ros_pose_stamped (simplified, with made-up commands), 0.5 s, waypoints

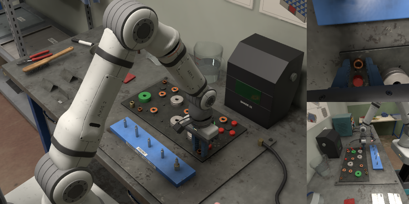R 503 -71 933, 0 0 -100, 11 99 0, 28. Base. Camera -208 -612 1823, 55 57 -61, 69 -72 -5
pose: {position: {x: 0.5033, y: -0.0710, z: 0.9327}, orientation: {x: 0.055, y: 0.998, z: -0.001, w: 0.001}}
gripper: {position: 0.0276}
base: {forward: 0.0000, left: 0.0000, turn_left: 0.000}

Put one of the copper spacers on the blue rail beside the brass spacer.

pose: {position: {x: 0.5031, y: -0.0710, z: 0.9308}, orientation: {x: 0.055, y: 0.999, z: -0.001, w: 0.001}}
gripper: {position: 0.0000}
